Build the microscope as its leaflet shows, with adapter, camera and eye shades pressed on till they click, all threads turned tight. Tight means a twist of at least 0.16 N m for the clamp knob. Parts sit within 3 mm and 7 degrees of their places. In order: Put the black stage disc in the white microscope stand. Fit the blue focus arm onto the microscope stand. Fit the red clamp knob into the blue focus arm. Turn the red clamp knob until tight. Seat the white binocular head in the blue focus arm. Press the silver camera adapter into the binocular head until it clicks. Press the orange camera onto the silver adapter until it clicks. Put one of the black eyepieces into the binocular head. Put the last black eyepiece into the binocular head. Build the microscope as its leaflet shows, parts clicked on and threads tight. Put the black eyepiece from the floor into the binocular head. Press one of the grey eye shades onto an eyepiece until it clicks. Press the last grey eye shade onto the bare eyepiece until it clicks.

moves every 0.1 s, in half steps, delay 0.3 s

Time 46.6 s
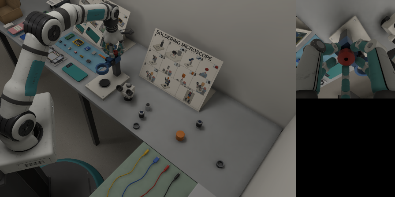C552 R456744520500600500431500427044t500471647i528490647m518524647r482524647l472491646e410644436

R498498498502584500500t500501499r501499499l505501500
R498498496500600500500t500504499i496502499m496496498r503496498l503500499
R498498496500604500500t500508496i490504496m492491495r506491495l508502496
R498498496500604500500t500512494i485506492m489487492r509487492l513504492
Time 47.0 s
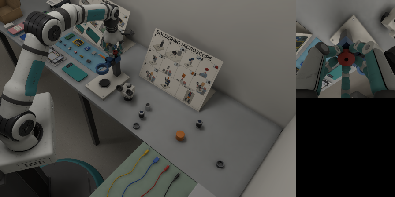C552 R456744520500600500420500440032t500477648i525491647m515520648r486520648l477493647e410644436

R498498498500604502500t500514493i483507491m488485491r510485491l515505491
R498498498500604502500
R496496498500604500500m489486492
R496496498500604500500
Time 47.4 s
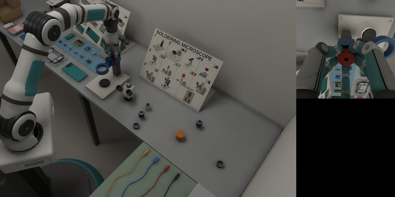C552 R457744520500600500400500503031t500477648i524491647m515519647r487519647l478493647e410644436

R496496498500606500500
R496496500500606500500
R496496500502604500500
R496496500502604500500r512487492
